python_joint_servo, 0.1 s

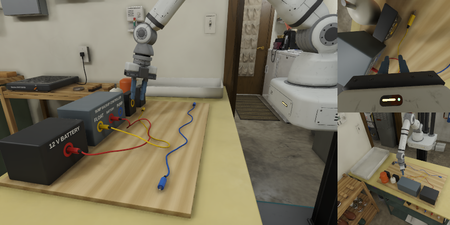R joints -5 44 94 11 32 51, 676 72 107, 17 12 -98, -81 -56 -20, 26. Torso joints 543. Base. Camera 410 803 308, 18 -93 -33, -98 -19 -2
arm.servo_j([-0.080, 0.766, 1.642, 0.194, 0.565, 0.891])
arm.gripper.move(0.026)
torso.move(0.543)
base.move(0.000, 0.000, 0.000)

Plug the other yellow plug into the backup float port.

arm.servo_j([0.001, 0.745, 1.731, 0.206, 0.433, 1.032])
arm.gripper.move(0.023)
